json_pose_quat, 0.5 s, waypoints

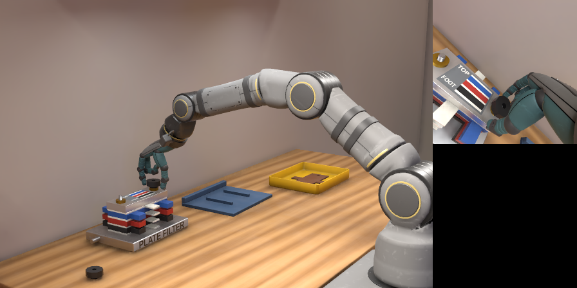R 684 -20 909, -1 0 -100, 100 -3 -1, 29, tips 13 11 104, 12 69 105, 6 36 63. Base. Camera -305 1116 1337, 57 -79 -22, -81 -58 0
{"arm": {"position": [0.684, -0.020, 0.909], "rotation": [0.003, -0.718, -0.696, 0.004], "gripper": 0.029, "thumb": [0.013, 0.011, 0.104], "index": [0.012, 0.069, 0.105], "middle": [0.006, 0.036, 0.063]}, "base": [0.000, 0.000, 0.000]}

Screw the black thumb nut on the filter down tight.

{"arm": {"position": [0.686, -0.022, 0.911], "rotation": [0.000, -0.487, -0.874, 0.001], "gripper": 0.026, "thumb": [0.013, 0.013, 0.104], "index": [0.013, 0.066, 0.105], "middle": [0.005, 0.036, 0.063]}}
